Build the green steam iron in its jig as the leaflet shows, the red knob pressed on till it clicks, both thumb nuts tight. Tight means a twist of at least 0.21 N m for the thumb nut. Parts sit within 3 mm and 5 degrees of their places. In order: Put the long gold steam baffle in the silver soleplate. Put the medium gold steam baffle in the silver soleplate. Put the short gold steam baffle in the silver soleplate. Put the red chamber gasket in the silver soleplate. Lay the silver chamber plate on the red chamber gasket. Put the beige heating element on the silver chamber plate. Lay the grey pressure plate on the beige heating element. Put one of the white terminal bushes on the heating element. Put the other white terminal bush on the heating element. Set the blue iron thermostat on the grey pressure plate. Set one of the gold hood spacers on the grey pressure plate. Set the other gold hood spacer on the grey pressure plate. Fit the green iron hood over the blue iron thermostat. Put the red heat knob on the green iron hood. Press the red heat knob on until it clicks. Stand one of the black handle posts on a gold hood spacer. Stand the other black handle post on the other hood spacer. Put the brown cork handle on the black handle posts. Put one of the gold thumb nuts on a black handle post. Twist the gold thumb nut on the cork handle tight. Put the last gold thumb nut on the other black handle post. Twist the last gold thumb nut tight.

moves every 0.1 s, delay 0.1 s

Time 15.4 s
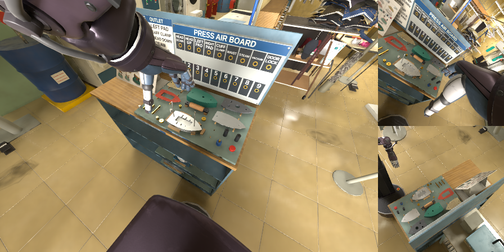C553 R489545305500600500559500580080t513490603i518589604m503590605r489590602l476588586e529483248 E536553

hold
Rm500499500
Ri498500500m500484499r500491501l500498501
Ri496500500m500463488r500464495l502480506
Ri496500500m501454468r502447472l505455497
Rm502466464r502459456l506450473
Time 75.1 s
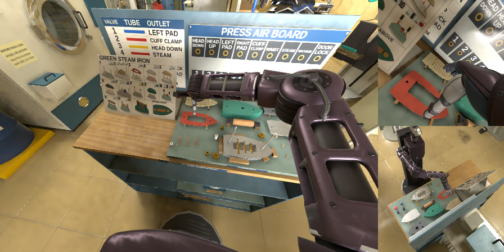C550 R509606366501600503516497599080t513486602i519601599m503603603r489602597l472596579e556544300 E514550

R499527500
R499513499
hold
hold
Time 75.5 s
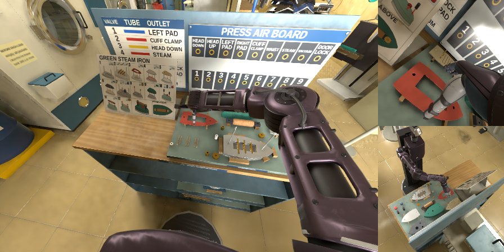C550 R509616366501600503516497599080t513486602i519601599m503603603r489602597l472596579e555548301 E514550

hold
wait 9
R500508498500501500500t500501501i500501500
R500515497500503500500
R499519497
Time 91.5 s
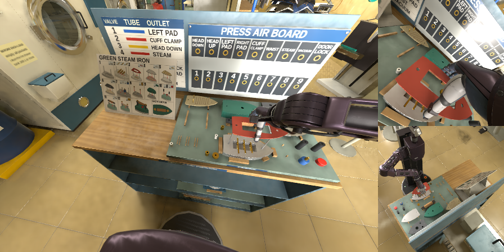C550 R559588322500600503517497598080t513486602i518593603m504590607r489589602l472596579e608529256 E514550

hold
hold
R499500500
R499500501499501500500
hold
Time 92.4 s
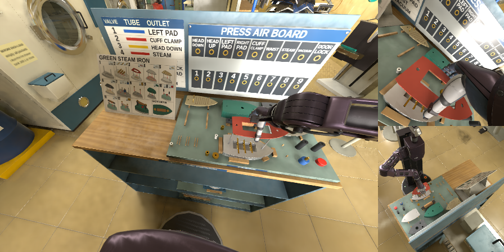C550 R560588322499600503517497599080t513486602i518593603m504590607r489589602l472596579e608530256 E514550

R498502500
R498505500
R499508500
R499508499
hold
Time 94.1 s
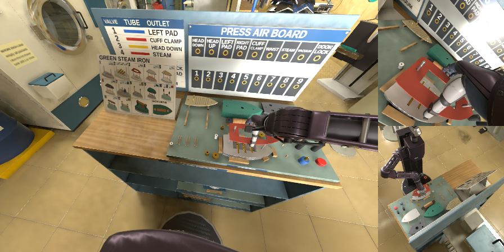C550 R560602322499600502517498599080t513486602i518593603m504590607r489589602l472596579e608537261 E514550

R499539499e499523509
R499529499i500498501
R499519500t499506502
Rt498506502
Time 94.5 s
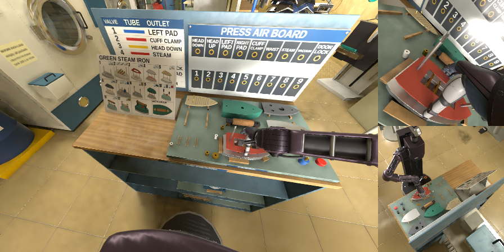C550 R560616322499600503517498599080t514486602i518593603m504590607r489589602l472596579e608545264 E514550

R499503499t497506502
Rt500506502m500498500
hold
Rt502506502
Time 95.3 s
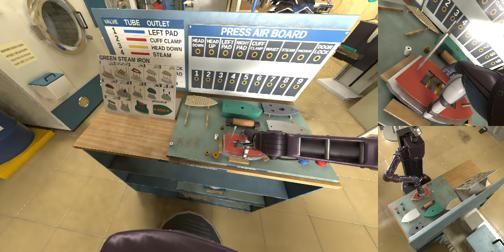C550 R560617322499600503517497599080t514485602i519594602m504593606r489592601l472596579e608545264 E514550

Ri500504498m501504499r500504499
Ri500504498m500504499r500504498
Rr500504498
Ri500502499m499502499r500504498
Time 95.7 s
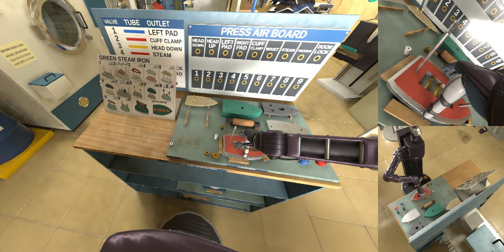C550 R560617322499600503517498599080t513485602i520599600m504598605r488597600l472596579e608545264 E514550

Rr500503498
Ri500501499m500501500r500502499
hold
hold
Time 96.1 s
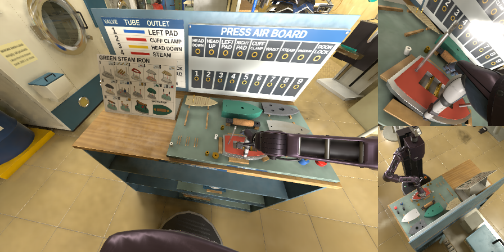C550 R560617322499600503517497599080t513485602i520600599m504600604r488601598l472596579e608545264 E514550

Ri500499501m500501500
R499497500i500501500m500503500
R499487500
R499473500m500502499
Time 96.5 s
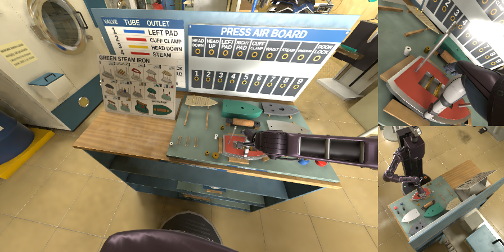C550 R560615322499600503517497599080t512485602i520601599m504603604r488601598l472596579e608544263 E514550

R498458499
R498448499m500501498
R498443499i499500500e500467485
R499445499e498468485
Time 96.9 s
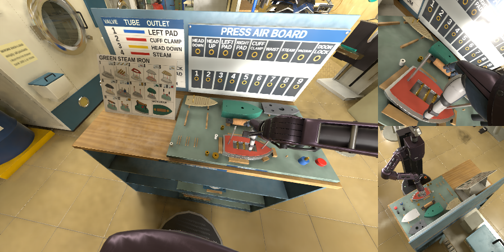C550 R559597322499600503517497599080t512485602i519601599m504604603r488601598l472596579e608534259 E514550

R499454500
R499465500
R498480500
hold
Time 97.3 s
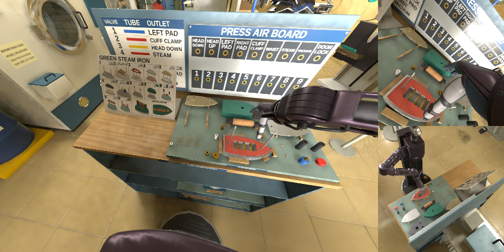C550 R560583322499600503517497599080t512485602i519601599m504604602r488601598l472596579e608526255 E514550

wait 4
R499500500
hold
hold
Ri500499500m500499500
Rt500501501i498497502m499484503r500493503l500499501
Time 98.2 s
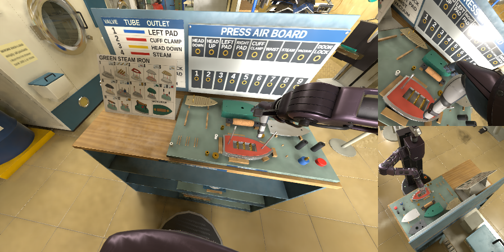C550 R560583322499600503517497599080t512485602i519600599m504604602r488601598l472596579e607526255 E514550

Rt500503501i496493503m500456496r501464503l502485508
Rt500503501i495490504m501440473r503437481l508452505
Rt500503501m502456462r503447461l510440480
Rm501480470r503473458l507458463
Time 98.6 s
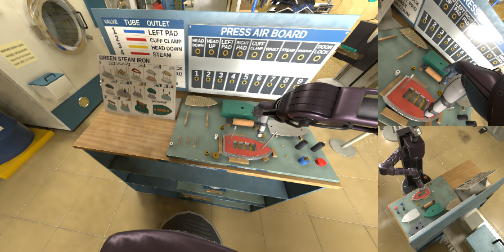C550 R560583322499600503517497599065t512488603i514591603m504542579r491539580l479547583e607526255 E514550

Ri499498501m501495487l502485469
Rm500498494r500499492l500499486
Rm500499496r500501497
Rt500507502i499492502r500501498l501501498
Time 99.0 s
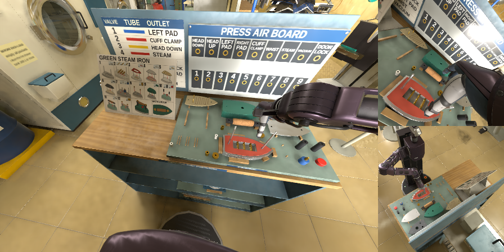C550 R560583322499600503517497599060t512490603i513589604m505537564r491534557l482532551e607526255 E514550

Rt500515503i500484503m500500498r500500498l501500498
Rt500506501i500494501m500500499r500499500l500500499
Rt500512501i500489501m500500499r500500499l500500499
Rt500497499i500504499m501500500r500500501l500500501
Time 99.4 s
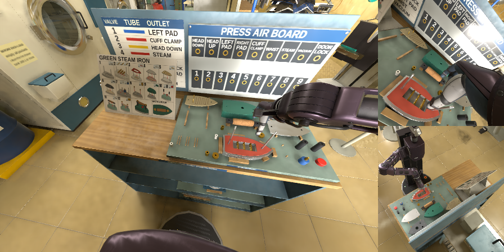C550 R560583322499600503517497599043t512501605i513577606m505537562r492533555l482533550e607526255 E514550

Rt500507501i500493500m500500499r500500499l501500500
Rt500494499i500506499m500500501r500500501
Ri500505499
Rm500500501
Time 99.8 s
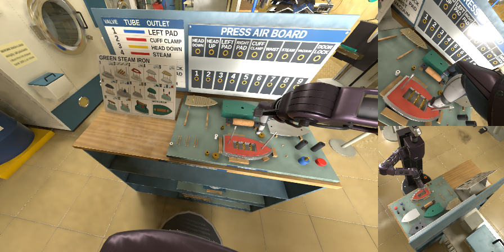C550 R560583322499600503517497599045t513500605i512579606m505536563r492534556l483533550e607526255 E514550

Rt500498499
hold
hold
Ri505506500m500497504r500498504l501499505
Ri507518495m500501508r500502509l500502508
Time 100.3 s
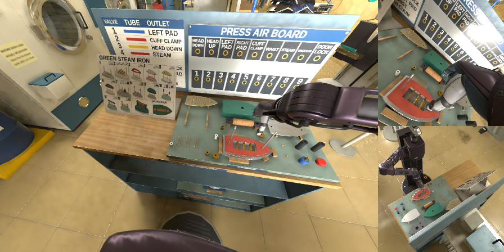C550 R560583322499600503517497599049t513498604i514583605m505536564r492533557l483532551e607526255 E514550

Ri506516494m499504510r499503510l498501508
Rm499506510r499504510l498503509
Ri501507496m499507510r499505510l498504508
Ri501507496m500508510r499506510l499505508
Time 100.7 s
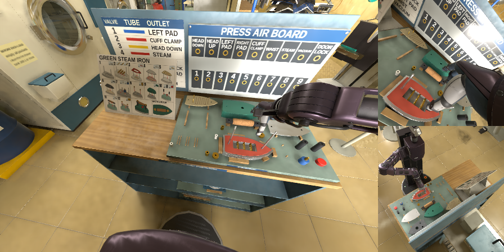C550 R560583322499600503517497599058t512498604i519597601m504541577r491537571l481535563e607526255 E514550

Ri501507496m500509509r500508509l500506508
Ri501507495m500510509r499509509l500507507
Ri500507495m500511508r500510508l501508507
Ri500507495m500512507r500511507l500509506
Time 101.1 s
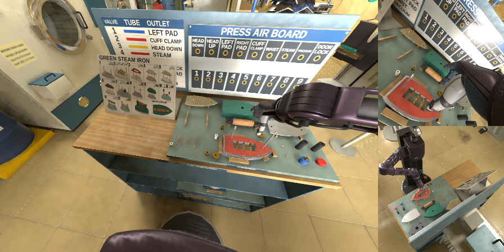C550 R560583322499600503517497599068t512498604i520604597m504553590r490548583l480543573e607526255 E514550

Rm500513506r500512506l499510505
Ri501506495m500514505r499513505l499511505
Rm500515503r499514504l498511504
R501493501m500516502r499514503l498512503
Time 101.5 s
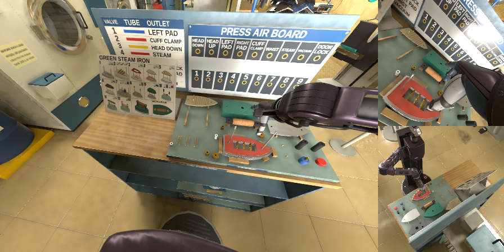C550 R560583322499600503517497599080t513498604i521610592m504571597r489564590l479557580e607526255 E514550

R504482502i500503497m500516501r499515502l498512501
R515481506m500514500r500512501l499511501
R531493512m500510500r500509501l499508501
R544507517499500500500m500508501r500507502l499505501
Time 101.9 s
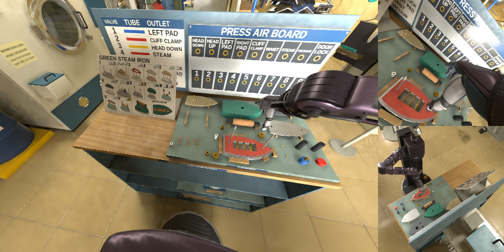C550 R566577325499600503517497599080t513498604i520610592m504590598r489581593l477571582e609526252 E514550

R549516520m500506501r500505502l499505501
R548519520m500506501r500505501l499504501e506513494
R547520520500500499500m499506501r499506501l500504501e504512498
R547521519m499506500r499506501l500504501
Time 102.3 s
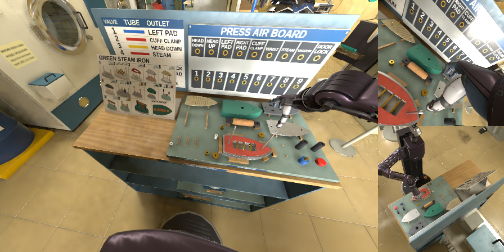C550 R585584333499600501517499599080t512498604i520610592m504598599r488588595l476577583e612532249 E514550

R548521519499501499500m500506500r499505501l499504500
R548521519m500506500r500506500l499505500
R547521519m500506499r500506500l499505500
R545525518500500499500m500506499r500506499l499504500
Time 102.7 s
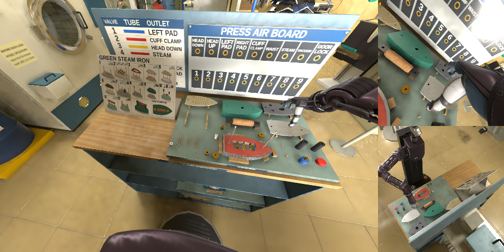C550 R604593340499600500517501599080t513497604i520610592m504607599r488597596l475583583e612537252 E514550

R541531517m500506498r500506499l499504499
R531537513m500506498r500506499l499505499
R520542509500500500500m500505498r500505499
R509538505m500505498r499505498l499504499
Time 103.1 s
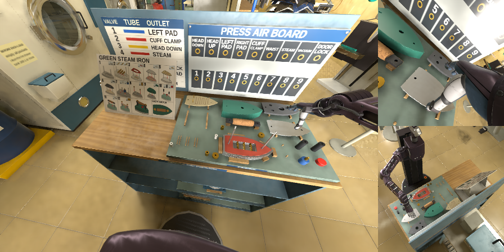C550 R617607345499600499517501599080t513498604i520611592m503614597r488605594l473589582e610545258 E514550

R502529502m500504498r499506497l499504498
R499517500r499505497l499504498
R498507499r500505498l499504498
Rr500504498l499503498
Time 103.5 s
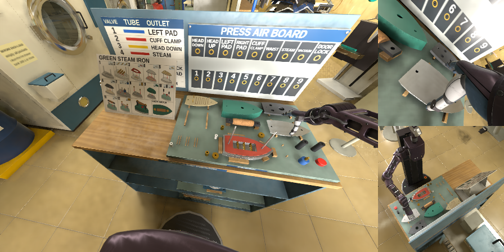C550 R618615346499600499517501599080t513498604i520611592m503618595r487612591l472594580e610549260 E514550

Rr500502499l499503498
Rl499503498
hold
Rl500502499
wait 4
R499498498
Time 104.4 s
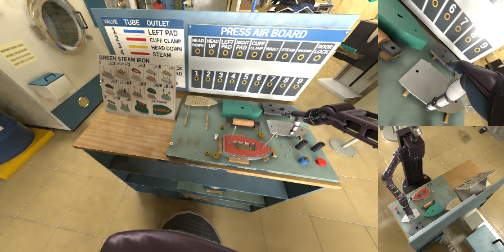C550 R618615346499600499517501599080t513498604i520611591m503618595r487614590l471599577e610549260 E514550

hold
hold
hold
R498507499i501503497l500501499e499501501
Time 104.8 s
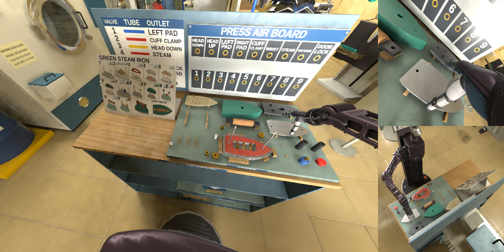C550 R618615346499600499517501599080t513498604i520611591m503618595r487614590l471599577e610549260 E514550

R498514499500499499500e498503504
R498518499
R498516499i500503497
R498509499
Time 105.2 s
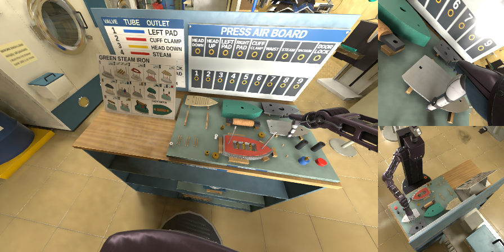C550 R618621345500600499516501599080t513498604i521612591m503618595r487614590l471600576e609551261 E514550

hold
hold
Ri499498502m500493504r501495504
Ri498493505m500492505r502492506
Rm500491505r502492505
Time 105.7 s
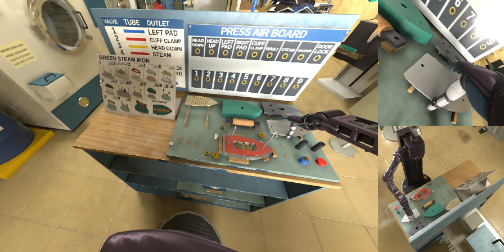C550 R618622345500600499516501599080t512497604i520610592m503614597r487611592l471600576e609551261 E514550

Ri499496503m500491505r501492505
Ri499497502m500491504r501492504
Rm500491504r500491504
Ri499497502m500491503r500491504
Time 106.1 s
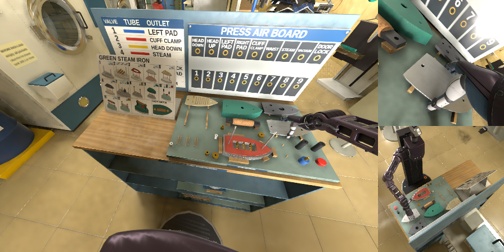C550 R618622346500600499516501599080t513497604i518604596m503604603r489602598l471600576e609551261 E514550

Ri500497502m499491503r500491504
R499500498i500497502m499491503r501491503
Ri500496503m499491503r501491503
Ri500495503m500491502r502491503
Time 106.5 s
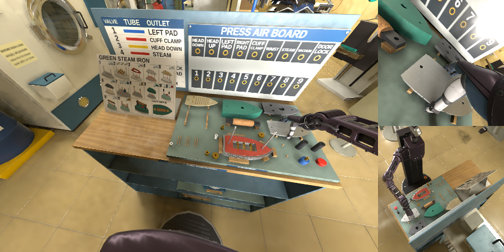C550 R618622346500600500516500599080t513494603i518601599m503597605r489596600l471600576e609551261 E514550

Rm501491502r502491503
hold
hold
hold
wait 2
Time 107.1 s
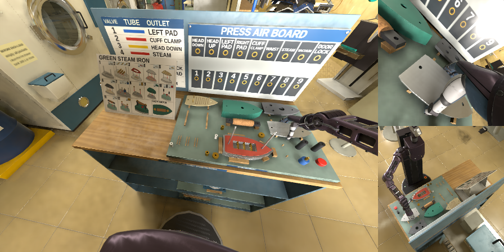C550 R618622346500600500516500599080t514491603i518598600m503594606r490593601l471600576e609551261 E514550

R498498498
R498493498
R498489499
R499486500
R499489500
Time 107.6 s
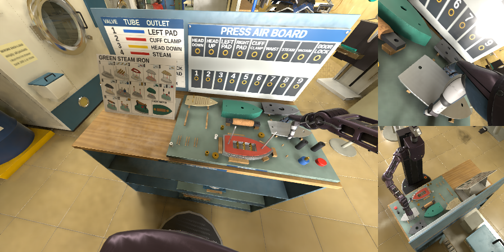C550 R618619345500600499516501599080t514490602i518597601m503593606r490592602l471600576e610550260 E514550

R499493500
Rt499509502m500496501r501496501
hold
R498498499
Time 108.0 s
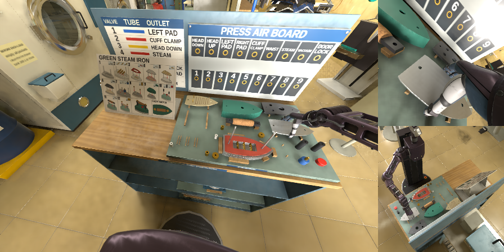C550 R618617345500600499516501599080t514490602i518597601m503593606r490592602l471600576e610550260 E514550

hold
hold
hold
R487491497
R474483494501500500500
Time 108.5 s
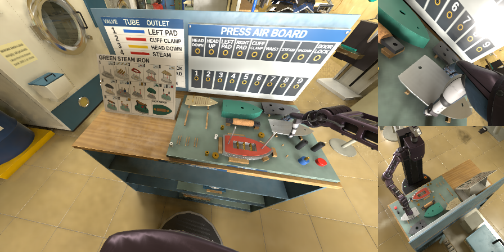C550 R618617345500600499516501599080t514490602i518597601m503593606r490592602l471600576e610549260 E514550

R460474492
R452470490
R448467490501499500500
R447467490
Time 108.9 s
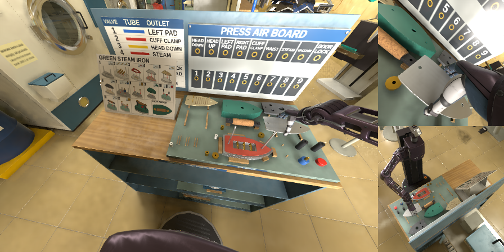C550 R603608343500600500516500599080t514490602i518597601m503593606r490592602l471600576e611542256 E514550

R448467490
R447466490500500499500e494479504
R447466490501500499500e491477507
R447467490
